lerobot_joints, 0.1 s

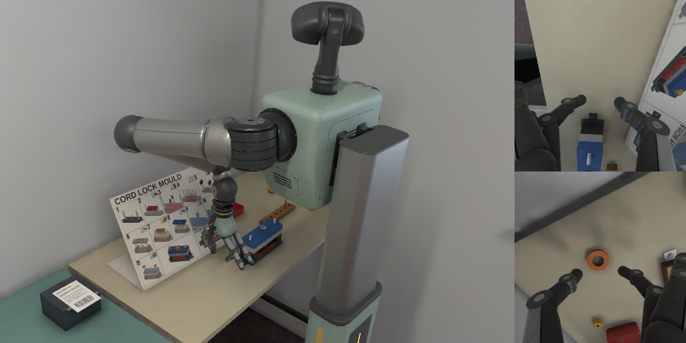R joints 80 47 -120 57 -55 13 -61, 560 -493 57, -1 1 -100, -97 23 2, 53, tips 0 -36 145, 23 102 129, 0 35 147, -23 102 129. L joints 82 18 -122 125 -65 -25 18, 296 86 93, 0 0 -100, 100 9 0, 42, tips 0 30 145, 23 -102 129, 0 -29 147, -23 -100 131. Torso joints 868. Base. Camera -600 1012 1018, 58 -69 -44, -74 -67 8
{"right_j1.pos": 79.9, "right_j2.pos": 47.5, "right_j3.pos": -119.9, "right_j4.pos": 57.4, "right_j5.pos": -54.6, "right_j6.pos": 13.4, "right_j7.pos": -60.6, "right_grip.pos": 42, "right_thumb_x.pos": 0.0, "right_thumb_y.pos": -36.3, "right_thumb_z.pos": 144.8, "right_index_x.pos": 23.0, "right_index_y.pos": 102.3, "right_index_z.pos": 129.4, "right_middle_x.pos": 0.0, "right_middle_y.pos": 34.7, "right_middle_z.pos": 146.8, "right_ring_x.pos": -23.0, "right_ring_y.pos": 102.4, "right_ring_z.pos": 129.1, "left_j1.pos": 82.3, "left_j2.pos": 18.4, "left_j3.pos": -122.3, "left_j4.pos": 124.9, "left_j5.pos": -64.6, "left_j6.pos": -25.5, "left_j7.pos": 18.2, "left_grip.pos": 33, "left_thumb_x.pos": 0.0, "left_thumb_y.pos": 30.4, "left_thumb_z.pos": 144.9, "left_index_x.pos": 23.0, "left_index_y.pos": -102.4, "left_index_z.pos": 129.1, "left_middle_x.pos": 0.0, "left_middle_y.pos": -28.9, "left_middle_z.pos": 146.7, "left_ring_x.pos": -23.0, "left_ring_y.pos": -100.5, "left_ring_z.pos": 131.1, "t1.pos": 867.7, "forward.pos": 0.0, "left.pos": 0.0, "turn_left.pos": 0.0}

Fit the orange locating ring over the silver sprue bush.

{"right_j1.pos": 78.4, "right_j2.pos": 46.4, "right_j3.pos": -120.0, "right_j4.pos": 55.1, "right_j5.pos": -53.4, "right_j6.pos": 13.8, "right_j7.pos": -61.0, "right_grip.pos": 43, "right_thumb_x.pos": 0.0, "right_thumb_y.pos": -37.6, "right_thumb_z.pos": 144.7, "right_index_x.pos": 23.0, "right_index_y.pos": 102.4, "right_index_z.pos": 129.4, "right_middle_x.pos": 0.0, "right_middle_y.pos": 34.5, "right_middle_z.pos": 146.8, "right_ring_x.pos": -23.0, "right_ring_y.pos": 101.8, "right_ring_z.pos": 129.7, "left_j1.pos": 82.3, "left_j2.pos": 18.4, "left_j3.pos": -122.3, "left_j4.pos": 124.9, "left_j5.pos": -64.6, "left_j6.pos": -25.5, "left_j7.pos": 18.2, "left_grip.pos": 33, "left_thumb_x.pos": 0.0, "left_thumb_y.pos": 30.7, "left_thumb_z.pos": 144.8, "left_index_x.pos": 23.0, "left_index_y.pos": -102.0, "left_index_z.pos": 129.5, "left_middle_x.pos": 0.0, "left_middle_y.pos": -29.0, "left_middle_z.pos": 146.6, "left_ring_x.pos": -23.0, "left_ring_y.pos": -103.2, "left_ring_z.pos": 128.4, "t1.pos": 867.8, "forward.pos": -0.1, "left.pos": -0.1, "turn_left.pos": 0.0}
